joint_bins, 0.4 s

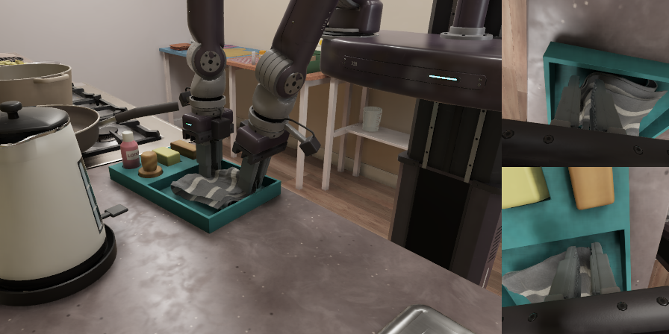R joints 17 37 39 102 3 1 -119, 352 -281 939, 1 0 -100, -99 -15 -1, 17. L joints -49 38 52 67 47 12 -77, 332 -173 943, 5 -29 -96, 99 15 0, 17. Torso joints 877. Base. Camera 759 354 1276, -58 -71 -41, -78 63 0

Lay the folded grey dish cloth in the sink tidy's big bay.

132 108 136 139 128 129 123 46 122 111 127 145 126 126 135 47 128 128 128 128
